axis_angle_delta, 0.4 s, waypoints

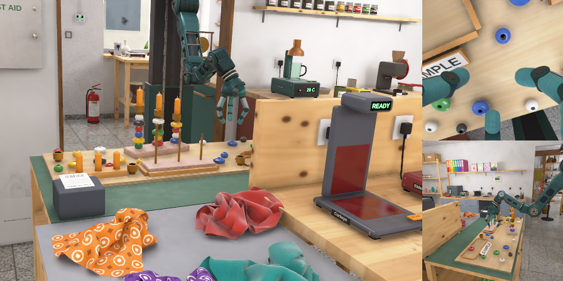R 560 42 159, 0 0 -100, -75 -66 0, 56, tips 0 -37 153, 31 18 153, -31 18 153. Base. Camera 2121 -698 525, -89 38 -26, 37 92 6

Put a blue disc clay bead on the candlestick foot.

position: -0.1 0.0 0.1; rotation: 0.00 -1.00 0.02 0.1; gripper: 5.6; thumb: 0.0 0.0 0.0; index: 0.0 0.0 0.0; middle: 0.0 0.0 0.0
base: 4.2 0.0 0.0
